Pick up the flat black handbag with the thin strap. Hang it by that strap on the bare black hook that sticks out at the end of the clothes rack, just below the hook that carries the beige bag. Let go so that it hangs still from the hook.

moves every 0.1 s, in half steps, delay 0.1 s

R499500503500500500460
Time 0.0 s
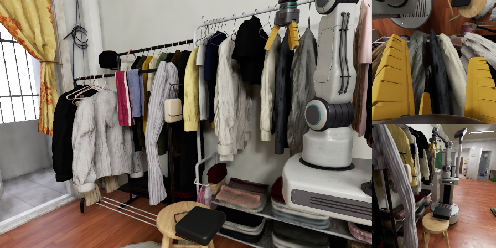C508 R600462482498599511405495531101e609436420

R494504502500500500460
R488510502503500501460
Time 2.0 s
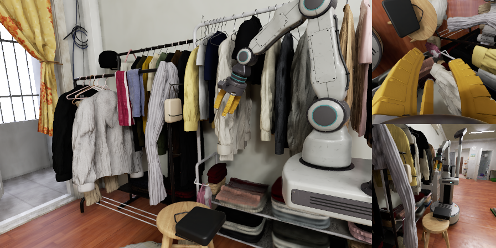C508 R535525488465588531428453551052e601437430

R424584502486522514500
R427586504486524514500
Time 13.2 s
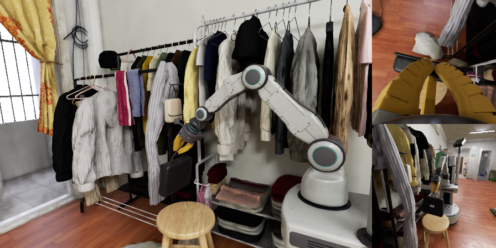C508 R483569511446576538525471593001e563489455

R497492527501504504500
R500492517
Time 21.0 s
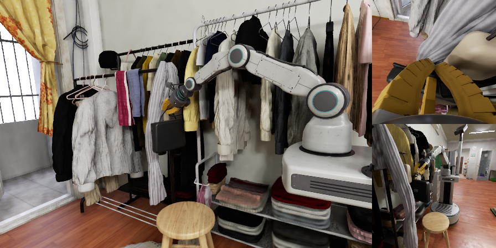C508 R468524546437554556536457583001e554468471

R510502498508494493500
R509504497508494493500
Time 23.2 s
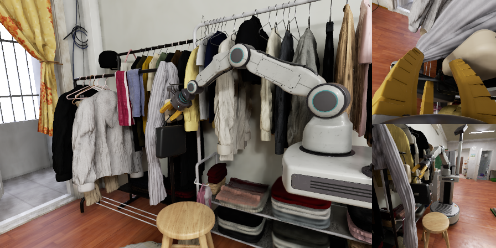C508 R470527546437554556526447581053e554467472

hold
hold
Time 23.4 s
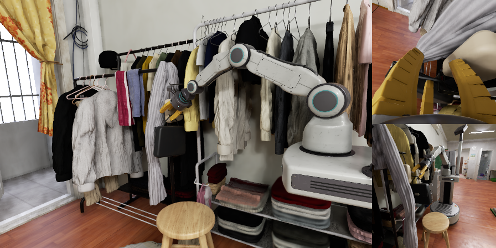C508 R470527546437554556526447581053e554467471

R500498500
hold
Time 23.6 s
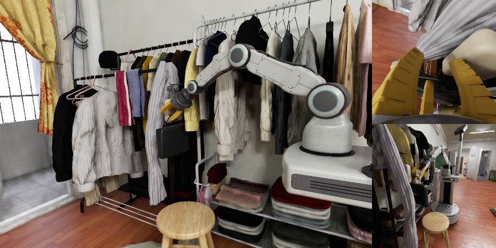C508 R471527546437554556526447581053e554467471

hold
hold
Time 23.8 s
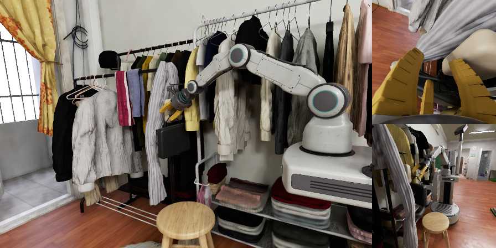C508 R470527546437554556526447581053e554467471

hold
R504504499
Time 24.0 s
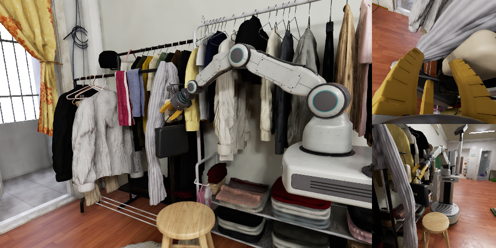C508 R470527546437554556526447581053e554467471

R509508497
R516506492
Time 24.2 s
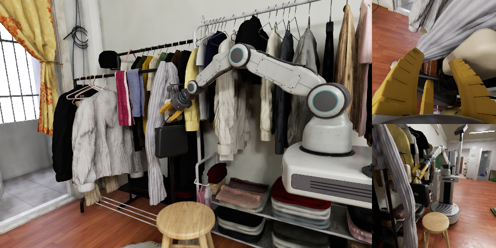C508 R471528545437554556526447581053e555467471

R524504485
R532502477500500500517
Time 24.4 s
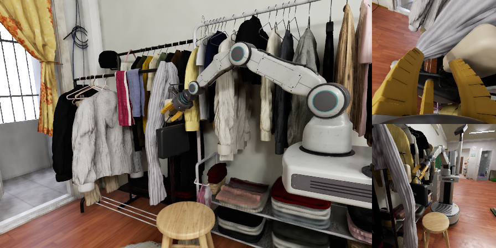C508 R473529544437554556526447581053e556465470

R542498470
R547490455494500496500
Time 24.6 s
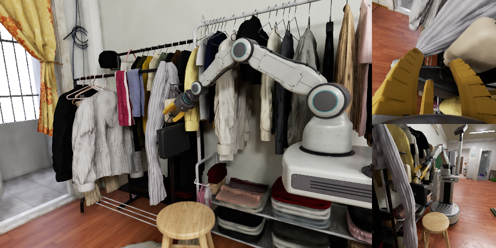C508 R476529541437554556527447580053e557463470

R545478438489498487500
R533470428485494482500
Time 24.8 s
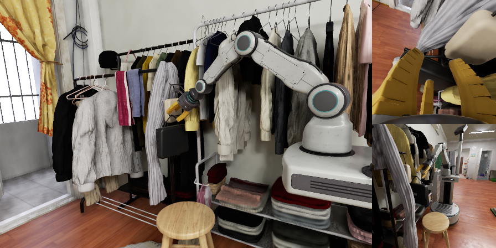C508 R481527536438556555525448582056e560457467

R520466427482492479500
R510468435482492479500
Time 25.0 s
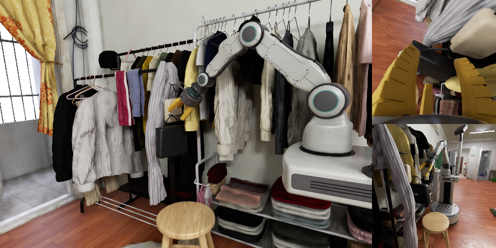C508 R485524528441564550520451585071e563451462

R502470448485492482500
R499480464489494487500
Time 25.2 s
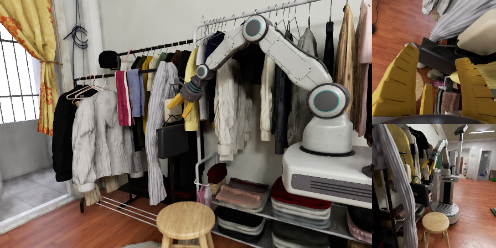C508 R486520520446572543513456589071e565446457

R498486477493496492500
R497492486
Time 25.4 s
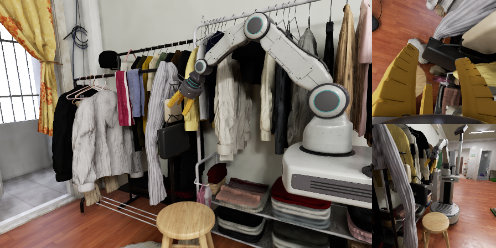C508 R485518517447575540510458590071e566445456

R498496494
hold
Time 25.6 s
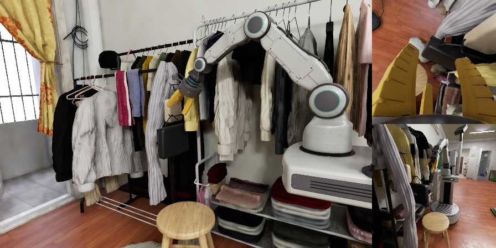C508 R485518517448575540509459591071e566445456

hold
hold
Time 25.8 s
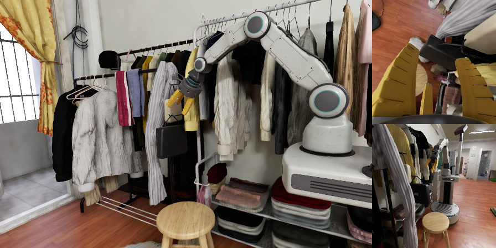C508 R485518517447575540509459591071e566445456

hold
hold
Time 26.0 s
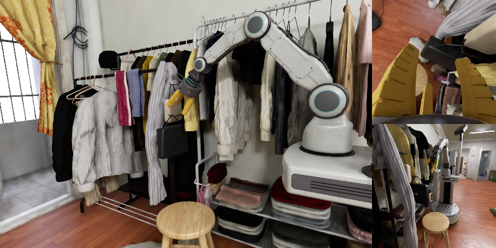C508 R485518517447575540509459591071e566445456

hold
hold
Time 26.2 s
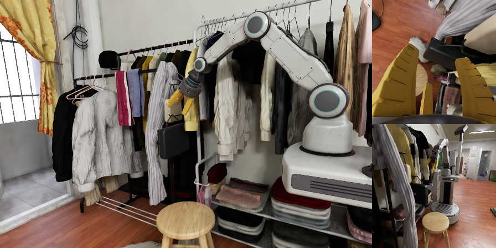C508 R485518517447575540509459591071e566445456

hold
hold
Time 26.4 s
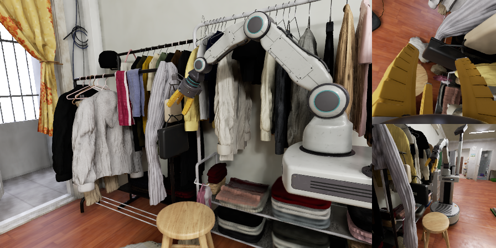C508 R485518517447575540509459591071e566445456

hold
hold
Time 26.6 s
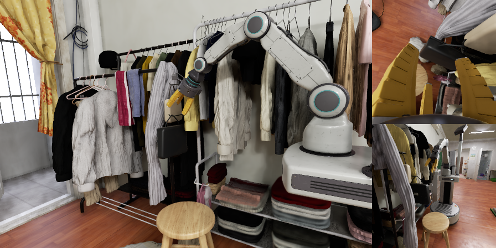C508 R485518517447575540509459591071e566445456

hold
hold
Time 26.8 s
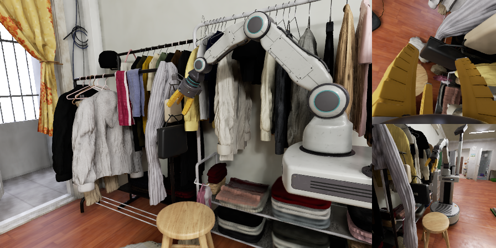C508 R485518517447575540509459591071e566445456

hold
hold
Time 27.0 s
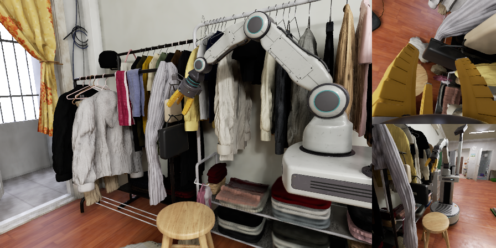C508 R485518517447575540509459591071e566445456

hold
hold
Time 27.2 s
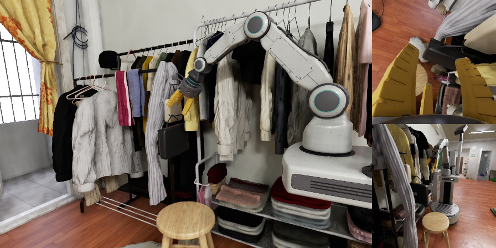C508 R485518517447575540509459591071e566445456

hold
hold
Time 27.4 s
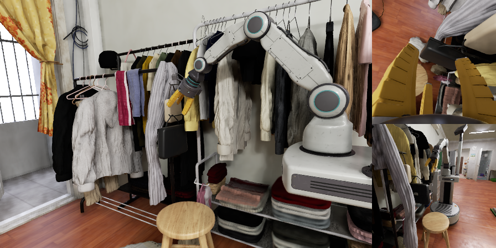C508 R485518517447575540509459591071e566445456

hold
hold
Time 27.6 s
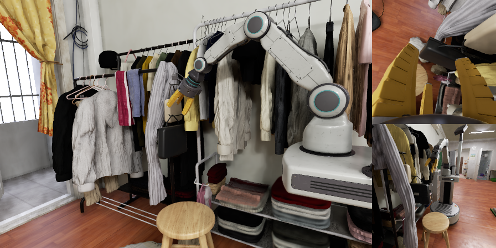C508 R485518517447575540509459591071e566445456

hold
hold
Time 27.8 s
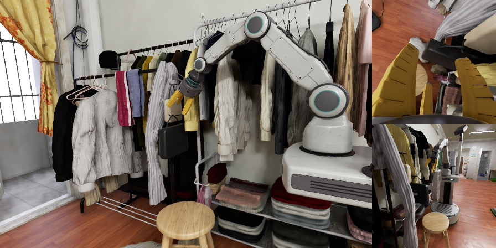C508 R485518517447575540509459591071e566445456

hold
hold
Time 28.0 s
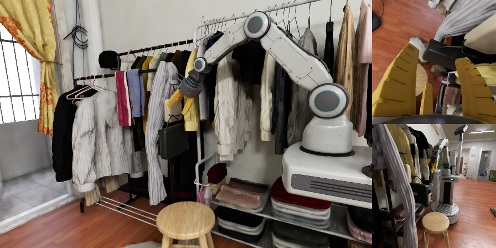C508 R485518517447575540509459591071e566445456

hold
hold
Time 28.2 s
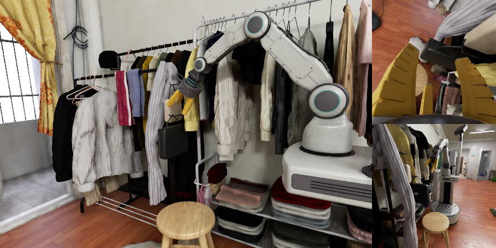C508 R485518517447575540509459591071e566445456

hold
hold
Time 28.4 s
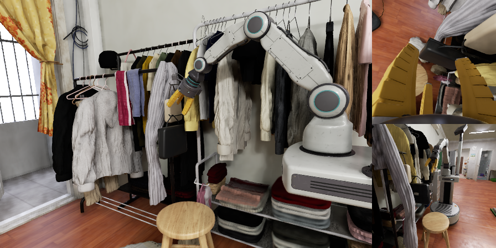C508 R485518517447575540509459591071e566445456

hold
hold
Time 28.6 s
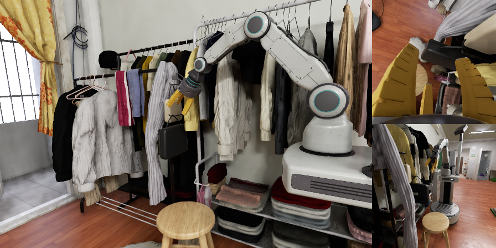C508 R485518517447575540509459591071e566445456

hold
hold
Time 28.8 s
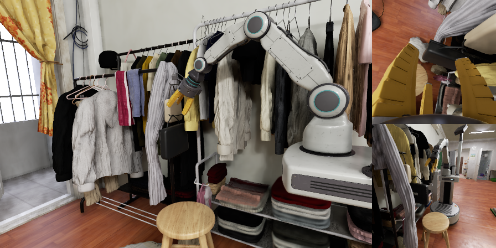C508 R485518517447575540509459591071e566445456

hold
hold
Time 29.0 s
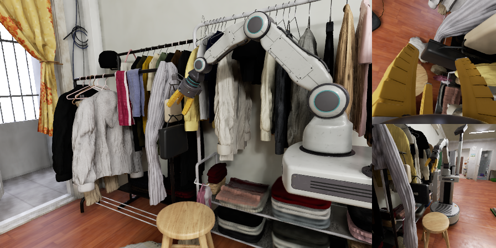C508 R485518517447575540509459591071e566445456

hold
hold
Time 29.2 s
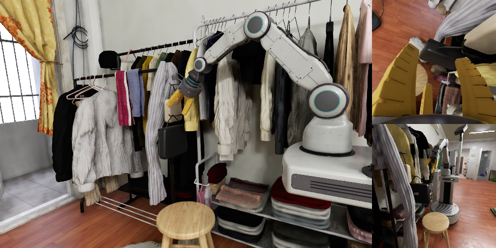C508 R485518517447575540509459591071e566445456

hold
hold
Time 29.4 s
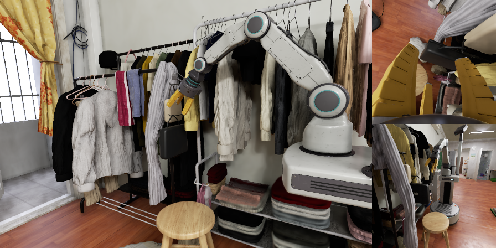C508 R485518517447575540509459591071e566445456

hold
hold
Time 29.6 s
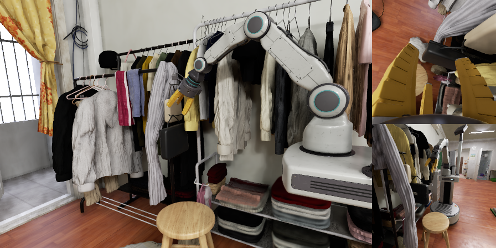C508 R485518517447575540509459591071e566445456

hold
hold
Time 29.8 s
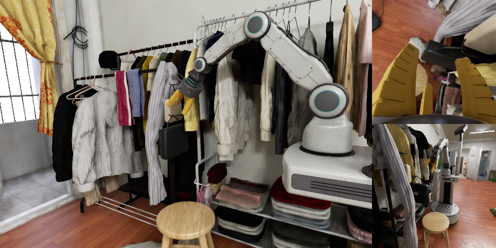C508 R485518517447575540509459591071e566445456

hold
hold
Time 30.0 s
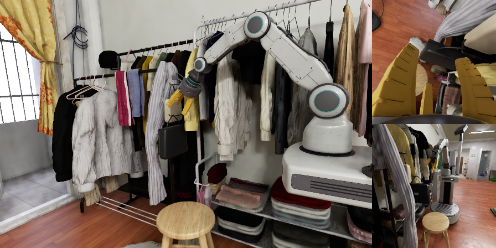C508 R485518517447575540509459591071e566445456

hold
hold
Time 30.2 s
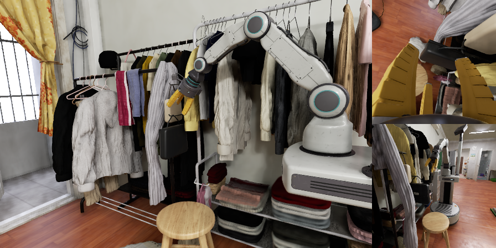C508 R485518517447575540509459591071e566445456

hold
hold
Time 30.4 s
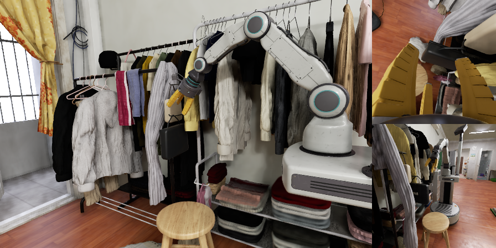C508 R485518517447575540509459591071e566445456

hold
hold
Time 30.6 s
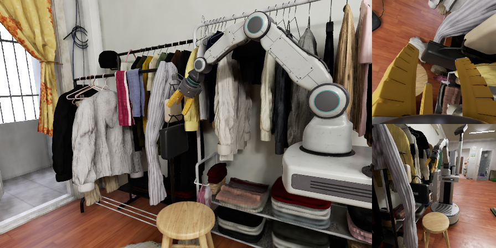C508 R485518517447575540509459591071e566445456

hold
hold
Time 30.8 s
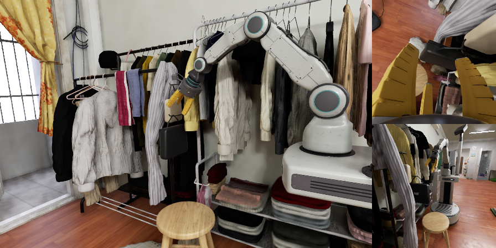C508 R485518517447575540509459591071e566445456

hold
hold
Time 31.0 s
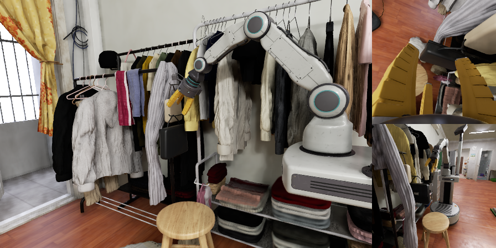C508 R485518517447575540509459591071e566445456

hold
hold
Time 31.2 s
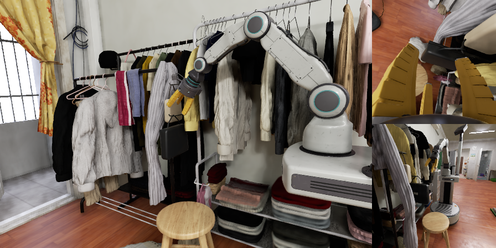C508 R485518517447575540509459591071e566445456

hold
hold
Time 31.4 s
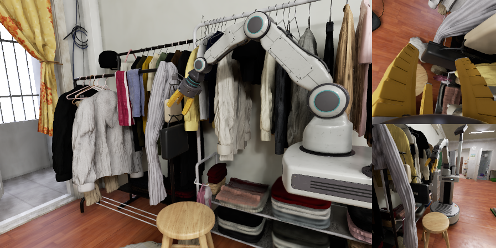C508 R485518517447575540509459591071e566445456

hold
hold
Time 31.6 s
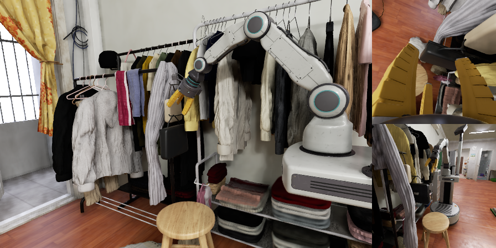C508 R485518517447575540509459591071e566445456

hold
hold
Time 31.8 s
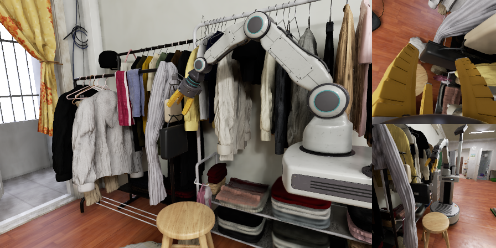C508 R485518517447575540509459591071e566445456

hold
hold
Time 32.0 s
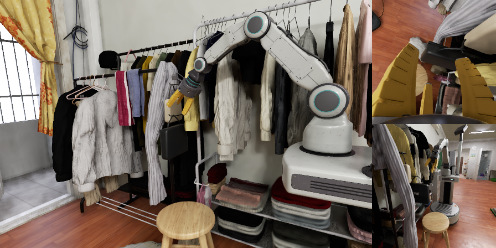C508 R485518517447575540509459591071e566445456

hold
hold
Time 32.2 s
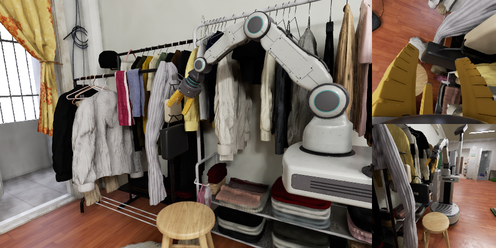C508 R485518517447575540509459591071e566445456

hold
hold
